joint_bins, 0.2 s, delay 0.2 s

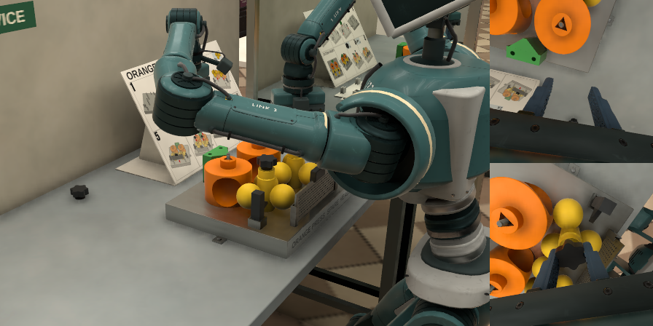R joints 146 9 -127 120 -41 53 126, 308 -29 148, -2 0 -100, -79 -62 1, 36. L joints 105 32 -86 89 -78 102 -119, 483 140 209, 0 0 -100, -4 100 0, 54. Torso joints 364. Base. Camera -236 1103 644, 47 -79 -40, -86 -52 1

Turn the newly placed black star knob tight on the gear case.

129 127 128 128 128 128 129 77 128 128 128 128 128 128 128 125 128 128 128 128
